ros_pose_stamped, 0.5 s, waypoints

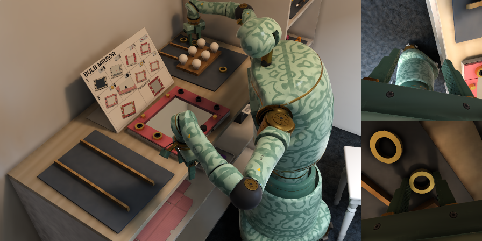R 445 -689 802, 0 1 -100, -83 -55 -1, 38. L 425 314 930, 1 0 -100, 49 -87 1, 72. Base. Camera 322 1254 2029, 9 -73 -68, -100 -7 -5
right_pose: {position: {x: 0.4454, y: -0.6889, z: 0.8019}, orientation: {x: -0.881, y: 0.473, z: -0.001, w: 0.003}}
right_gripper: {position: 0.0379}
left_pose: {position: {x: 0.4248, y: 0.3144, z: 0.9296}, orientation: {x: 0.967, y: 0.253, z: 0.006, w: 0.004}}
left_gripper: {position: 0.0720}
base: {forward: 0.0000, left: 0.0000, turn_left: 0.000}

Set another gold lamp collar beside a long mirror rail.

right_pose: {position: {x: 0.4448, y: -0.6855, z: 0.8550}, orientation: {x: -0.881, y: 0.473, z: -0.001, w: 0.004}}
right_gripper: {position: 0.0000}
left_pose: {position: {x: 0.4248, y: 0.3146, z: 0.9295}, orientation: {x: 0.967, y: 0.253, z: 0.006, w: 0.004}}
base: {forward: 0.0000, left: -0.0001, turn_left: 0.000}
